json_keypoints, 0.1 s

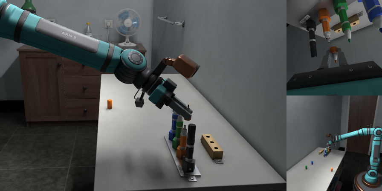R 763 -170 152, 69 -44 -57, 53 85 0, 22. Camera 379 -904 478, 30 90 -32, 95 -30 3
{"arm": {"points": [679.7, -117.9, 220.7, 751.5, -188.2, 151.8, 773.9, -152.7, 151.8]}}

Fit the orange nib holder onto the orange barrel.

{"arm": {"points": [669.5, -122.9, 212.5, 743.0, -190.5, 143.6, 762.2, -160.1, 143.6]}}
